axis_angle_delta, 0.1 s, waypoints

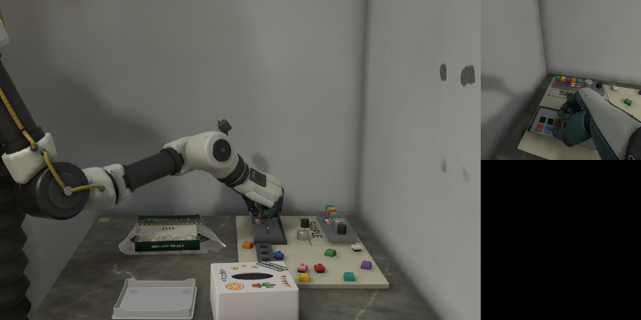R 598 -311 43, 43 37 -82, 65 -76 0, 11, tips 14 29 124, 16 65 126, 7 44 71, -10 41 63, -22 40 57. Camera -384 -1154 411, 72 67 -19, 68 -73 1

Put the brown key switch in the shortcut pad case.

position: 0.4 -0.3 1.1; rotation: -0.66 0.75 0.00 5.3; gripper: 1.0; thumb: 0.0 0.0 0.0; index: 0.0 0.0 0.0; middle: 0.0 0.0 0.2; ring: 0.0 0.0 0.1; little: 0.0 0.0 0.0
